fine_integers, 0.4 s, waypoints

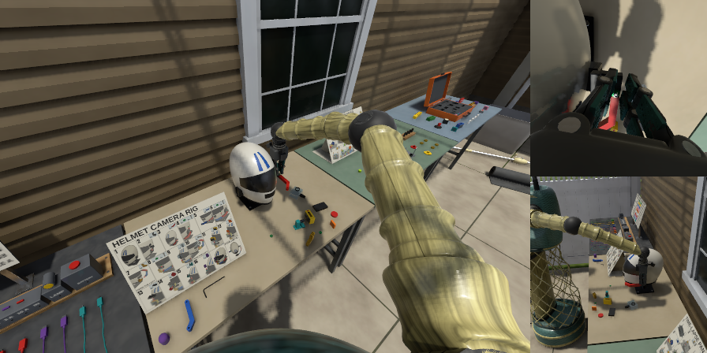R 972 -317 984, 0 0 -100, 20 -98 0, 16. Base. Head -15 40. Camera 133 -23 1684, 74 -19 -64, -26 -97 0
97216,-31668,98422,31213,3123,32,1615,0,0,0,-2579,6991

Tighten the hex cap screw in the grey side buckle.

97106,-31476,98466,30949,5159,33,11,1,-1,1,-2574,6992
